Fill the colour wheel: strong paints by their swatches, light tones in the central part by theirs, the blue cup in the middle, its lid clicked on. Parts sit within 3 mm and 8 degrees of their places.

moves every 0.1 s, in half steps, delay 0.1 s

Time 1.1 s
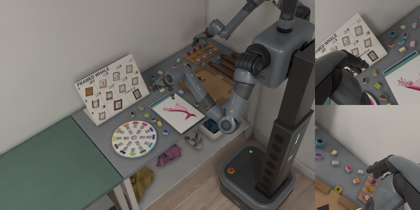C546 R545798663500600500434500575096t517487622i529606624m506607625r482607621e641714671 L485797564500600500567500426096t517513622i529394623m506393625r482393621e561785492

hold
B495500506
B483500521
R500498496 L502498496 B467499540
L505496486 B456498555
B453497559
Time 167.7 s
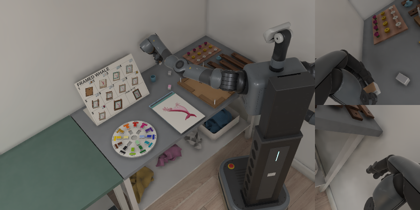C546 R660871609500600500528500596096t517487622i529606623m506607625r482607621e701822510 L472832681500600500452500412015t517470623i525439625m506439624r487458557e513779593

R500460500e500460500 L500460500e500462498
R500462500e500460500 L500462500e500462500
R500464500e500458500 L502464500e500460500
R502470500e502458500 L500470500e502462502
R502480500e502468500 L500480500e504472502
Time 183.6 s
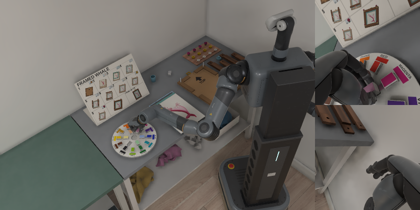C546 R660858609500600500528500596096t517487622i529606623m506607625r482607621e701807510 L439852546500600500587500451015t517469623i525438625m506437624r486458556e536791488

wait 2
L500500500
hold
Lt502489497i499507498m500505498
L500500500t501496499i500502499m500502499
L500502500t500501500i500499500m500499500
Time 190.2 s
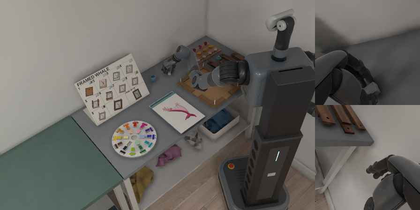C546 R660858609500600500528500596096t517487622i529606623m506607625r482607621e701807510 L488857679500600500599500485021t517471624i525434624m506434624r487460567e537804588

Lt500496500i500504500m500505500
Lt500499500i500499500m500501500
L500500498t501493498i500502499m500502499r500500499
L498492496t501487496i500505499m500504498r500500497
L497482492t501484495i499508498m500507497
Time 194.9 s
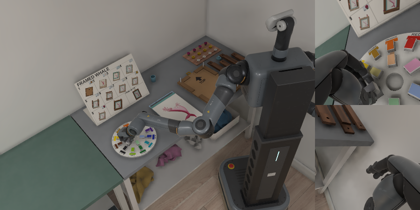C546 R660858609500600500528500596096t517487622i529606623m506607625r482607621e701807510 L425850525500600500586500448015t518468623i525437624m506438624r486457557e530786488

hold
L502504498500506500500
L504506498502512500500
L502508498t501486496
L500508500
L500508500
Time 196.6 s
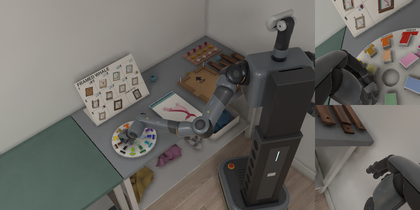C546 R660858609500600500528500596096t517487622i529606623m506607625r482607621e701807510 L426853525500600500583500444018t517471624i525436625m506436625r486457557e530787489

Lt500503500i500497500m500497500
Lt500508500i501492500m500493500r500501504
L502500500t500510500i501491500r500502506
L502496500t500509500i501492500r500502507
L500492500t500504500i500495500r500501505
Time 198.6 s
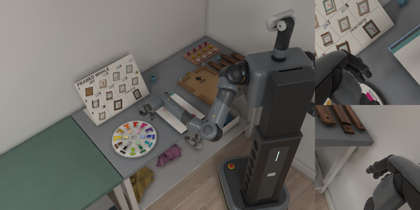C546 R660858609500600500528500596096t517487622i529606623m506607625r482607621e701807510 L456843566500600500564500423047t517485623i526421625m506421625r487459567e540796489

L535494600502520500500
L529494603502520500500
L525496603500520500500
L519496604500520500500
L515496606500520500500
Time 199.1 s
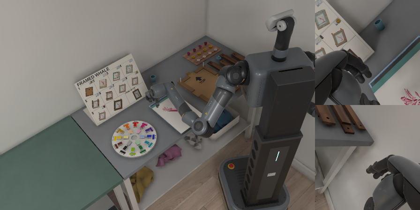C546 R660858609500600500528500596096t517487622i529606623m506607625r482607621e701807510 L466842596499600500547500412047t517485623i526421625m506421625r487459567e527800503

L511496605500520500500
L504498607502520500500
L499498606502520500500
L495498606500518500500
L490500608500518500500
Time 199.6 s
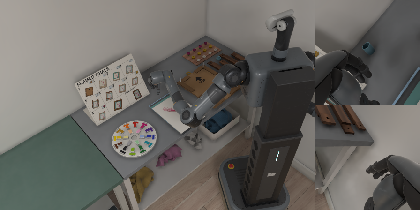C546 R660858609500600500528500596096t517487622i529606623m506607625r482607621e701807510 L467841621500600500532500405047t517485623i526421625m506421625r487459567e517800520

L486502607502518500500
L481502605502518500500
L477502602502516500500
L478504590502514500500
L481506577502510500500
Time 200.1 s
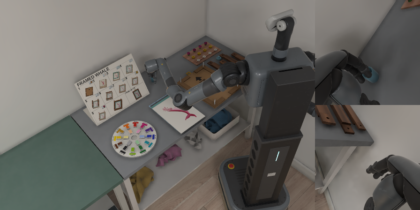C546 R660858609500600500528500596096t517487622i529606623m506607625r482607621e701807510 L462842649500600500516500401047t517485623i526421625m506421625r487459567e509796549

L485508555502506502500
L491508533
L497506514
L500502504500500500500
hold
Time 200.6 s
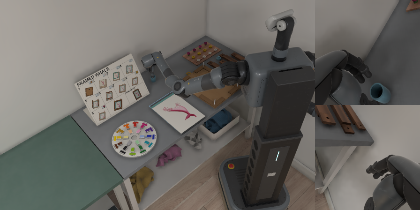C546 R660858610500600500528500596096t517487622i529606623m506607625r482607621e701807510 L459843662500600500512500401047t517485623i526421625m506421625r487459567e510793565

hold
L502512502
L503524506
L503532506
L502532504t500496500i500503500m500503500
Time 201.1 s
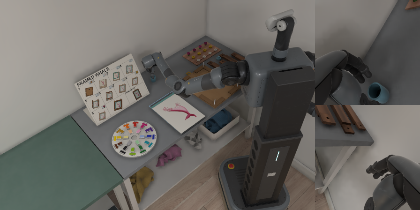C546 R660858609500600500528500596096t517487622i529606623m506607625r482607621e701807510 L459847663500600500511500401047t517485623i526421625m506421625r487459567e511794567

L502528500t500494500i500505500m500505500
L502516500t500494500m500505500
L500506500t500496500i500505500m500505500
L500502500t500496500i500505500m500505500
Lm500505500
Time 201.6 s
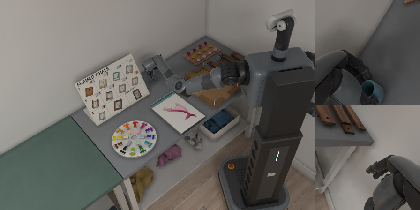C546 R660858609500600500528500596096t517487622i529606623m506607625r482607621e701807510 L459852663500600500512500401035t517479623i526427625m506428625r487459567e512794568

Lt500496500i500504500m500505500
Lt500501500i500505500m500500499
Lt500499500i500501500m500501500
Lt501493499i500502500m500504499r500500499
L500498498t501486497i500504499m500507498r500500497
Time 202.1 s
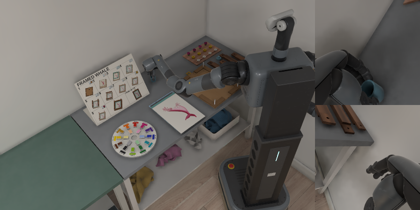C546 R660858609500600500528500596096t517487622i529606623m506607625r482607621e701807510 L459852663500600500511500401032t517479624i526431625m506430624r487459567e512794568

L500488496t501487497m500506498
L501476490i500506499m500507498r500500497
L501470470r500500497
L503468446t500488498r500500497
L503470420r500500497
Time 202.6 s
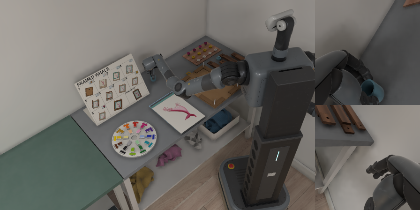C546 R660858610500600500528500596096t517487622i529606623m506607625r482607621e701807510 L459848661500600500511500401029t517476623i526431625m506431625r487459563e511795563

L503472404t501485497i499507498m500508497r500500497
L501478394t501484496i499508498m500509497
L500480392r500499497
L496484391
L492486391
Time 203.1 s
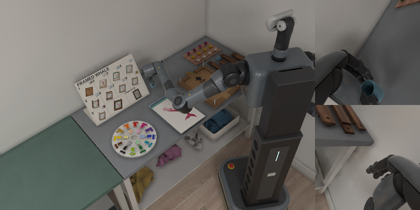C546 R660858609500600500528500596096t517487622i529606623m506607625r482607621e701807510 L460841636499600500511501401028t517476624i525431625m506431625r487459559e509795536

L490488391r500499499
L488490388
L484492388
L482494390
L477494394
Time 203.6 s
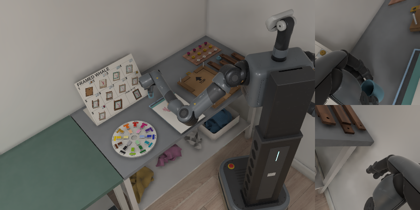C546 R660858609500600500528500596096t517487622i529606623m506607625r482607621e701807510 L458838607499600500511501401028t517476623i525431625m506431625r486458557e514793513

L475496393
L471498393498498498500
L469500395
L467500397
L465504396
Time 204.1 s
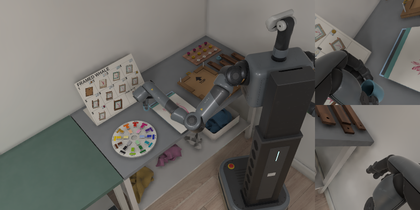C546 R660858609500600500528500596096t517487622i529606623m506607625r482607621e701807510 L451836578500600500512500401028t517476623i525431625m506431625r486458557e522791500

L463506398
L461508398
L457512402
L454516404
L459520418
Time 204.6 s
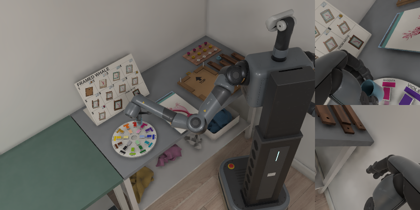C546 R660858609500600500528500596096t517487622i529606623m506607625r482607621e701807510 L441838551500600500512500401028t517476623i525431625m506431625r486458557e523788496

L468524435
L478524456
L486522475
L495512491
L498504498
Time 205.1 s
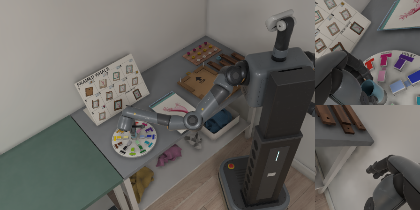C546 R660858609500600500528500596096t517487622i529606623m506607625r482607621e701807510 L433845535500600500512500401028t516476623i525431625m506431625r486458557e519787500

hold
hold
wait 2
L500504502
L500510502
L500514502
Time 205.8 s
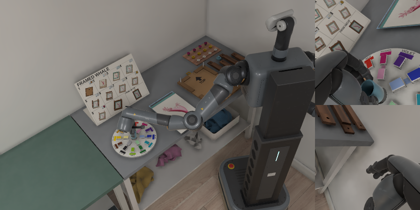C546 R660858609500600500528500596096t517487622i529606623m506607625r482607621e701807510 L432845535500600500512500401028t517476623i525431625m506431625r486458557e519787500

L502514500
L502514500
L500512500
L500510500
L500508500
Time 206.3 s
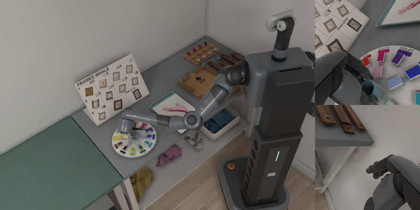C546 R660858609500600500528500596096t517487622i529606623m506607625r482607621e701807510 L433849535500600500512500401028t517476623i525431625m506431625r486458557e519788501

hold
hold
hold
L500502500t501492499i500504499m500505499
Lt500501500i500501500m500501500
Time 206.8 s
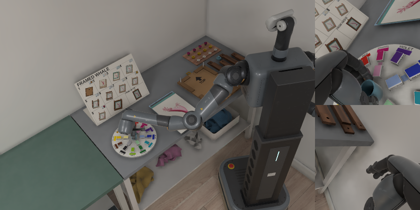C546 R660858609500600500528500596096t517487622i529606623m506607625r482607621e701807510 L433850535500600500512500401028t517476623i525431625m506431625r486458557e519789501

Li500499500m500499500
Lt500501500i500498500m500498500
Lt500501500i500497500m500497500
Lt500502500i500497500m500497500
Lt500508500i501492500m500492500r500501504
Li501492500m500492500r500501505
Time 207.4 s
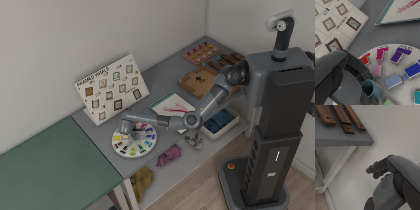C546 R660858609500600500528500596096t517487622i529606623m506607625r482607621e701807510 L432850535500600500512500401036t516480624i526428625m506428625r486458557e519789501

L500496500t500505500r500501505
L500490500t500493500i500505500m500505500r500501507
L500480500i499509500m500508500
L504472502i499507500m500506500
L513466515t500495500i499506500m500506500
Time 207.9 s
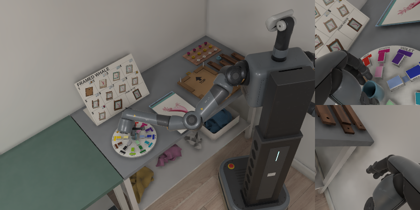C546 R660858609500600500528500596096t517487622i529606623m506607625r482607621e701807510 L432847535500600500512500401035t516479624i526428625m506427625r487460566e519788501

L527466531t500498500i500501500m500502500
L546470550500498500500t501493499i500504499m500504499r500500499e533502467
L558476567t500499500i500502500m500501500r500501500e539506467
L567480580502496500500t501494499i500504499m500504499r500500499e539510473
L571482585502496500500t500501500i500499500m500501500r500500501
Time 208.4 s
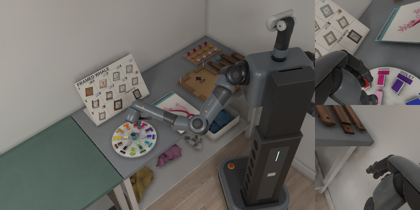C546 R660858609500600500528500596096t517487622i529606623m506607625r482607621e701807510 L443840548500600499513500401025t517474624i525433625m506432625r487460566e526788494

L573484585500496500500i500499500
L575488587500496500500m500499500
L573490587502494500500
L573490587502494498500
L573490587
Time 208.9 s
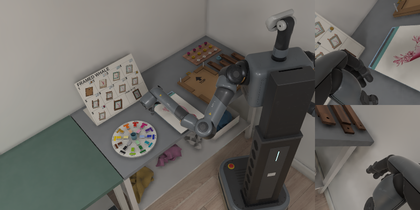C546 R660858609500600500528500596096t517487622i529606623m506607625r482607621e701807510 L465836573500600500518500402026t517474623i525432624m506432624r487460567e534792490

L573490587500496500500
L573492587500494500500
L573494587502494500500
L571494585502494500500
L573494587500494500500
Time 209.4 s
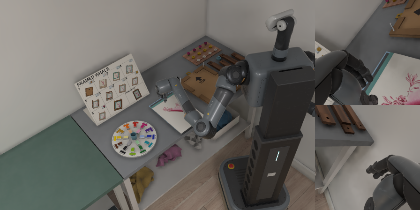C546 R660858609500600500528500596096t517487622i529606623m506607625r482607621e701807510 L482835594500600500522500403026t517474623i525432624m506432624r487460567e533796494

L573496587500494500500
L573496587502496500500
L573496585502496500500
L573496585500494500500
L573498585500494498500
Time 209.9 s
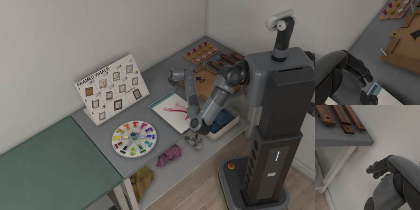C546 R660858609500600500528500596096t517487622i529606623m506607625r482607621e701807510 L504834619499600500528500404026t517474623i525432624m506432624r487460567e528805510

L571500585500494498500
L573500585500494500500
L573500587502496500500
L573502587502496500500
L575502587500496500500
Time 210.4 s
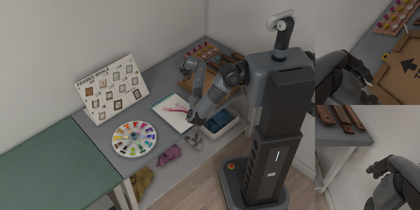C546 R660858609500600500528500596096t517487622i529606623m506607625r482607621e701807510 L521834640500600500532500405026t517474623i525432624m506432624r487460567e526811528

L575502585500494500500
L575504585502494498500
L573504585502496500500
L573504585500496500500
L575506587500496500500
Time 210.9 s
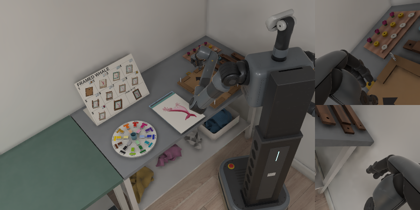C546 R660858609500600500528500596096t517487622i529606623m506607625r482607621e701807510 L543835665500600499537500407026t517474623i525432624m506432624r487460567e533816560

L575510587502496500500
L573512585502496500500
L573512585502496498500
L573514583502496498500
L573518583502496500500
